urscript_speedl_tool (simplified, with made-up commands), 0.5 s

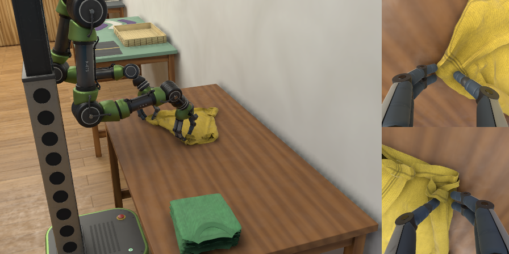R -46 850 1691, 0 100 -1, -73 -1 -68, 21, tips 0 -20 146, 12 18 147, -12 18 146. L -227 856 1916, 0 100 0, 93 0 -37, 30, tips 0 24 145, 12 -23 146, -12 -23 146. Base. Camera 876, -1 43 90, 100 3 0

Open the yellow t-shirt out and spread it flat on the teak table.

right: speedl(in_tool([0.000, -0.013, -0.001, 0.00, 0.00, 0.00]), a=5)
right: rq_move(242)
right: set_thumb([0.000, 0.020, 0.000])
right: set_index([0.000, -0.016, -0.001])
right: set_middle([0.000, -0.013, 0.000])
left: speedl(in_tool([-0.001, 0.012, -0.001, 0.00, 0.00, 0.00]), a=5)
left: rq_move(218)
left: set_thumb([0.000, -0.017, 0.000])
left: set_index([0.000, 0.014, 0.000])
left: set_middle([0.000, 0.012, 0.000])
set_base([0.000, 0.000, 0.000])
